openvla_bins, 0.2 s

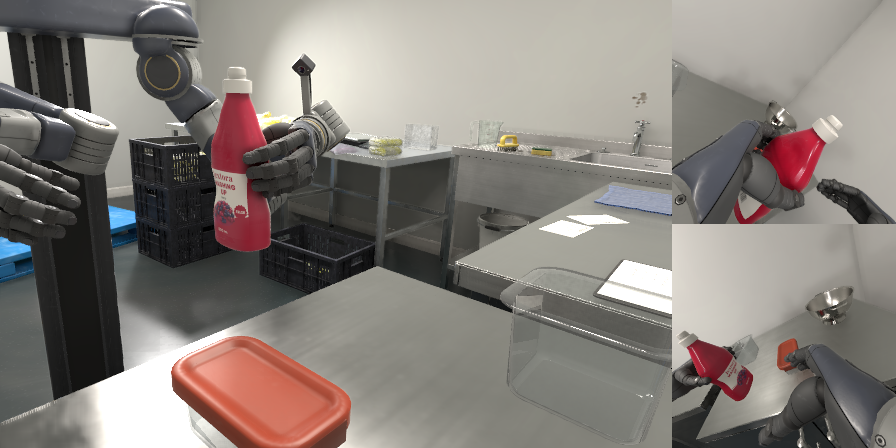R -301 -34 519, 79 31 53, 46 27 -85, 96, tips 15 -12 123, 21 106 124, 4 106 125, -13 107 122, -28 104 102. L -119 -81 561, -79 32 -52, -60 -23 77, 77, tips 14 -2 125, 20 -93 126, 4 -94 125, -13 -92 121, -27 -89 109. Camera 1196, 4 -96 -29

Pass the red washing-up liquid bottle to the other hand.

128 131 128 141 135 106 255 128 128 128 128 128 128 128 128 128 128 128 128 128 128 128 95 126 122 127 142 132 164 128 128 128 128 128 128 128 128 128 128 128 128 128 128 128
